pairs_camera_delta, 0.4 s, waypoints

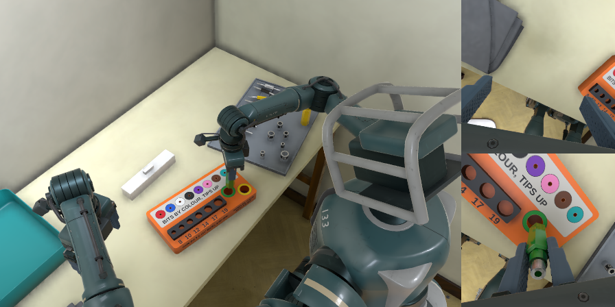R 1 52 1194, -2 64 77, -19 -76 62, 23. L -281 199 896, 0 66 75, 38 -70 61, 110. Base. Camera 1060, 1 -66 -76

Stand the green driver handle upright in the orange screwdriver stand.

R: position x=-3 y=+9 z=-1 rotation rx=-1.0 ry=+0.8 rz=-0.7 grip=-23 | L: position x=+0 y=+0 z=+0 | base forward=+0 left=+0 turn_left=+0.0
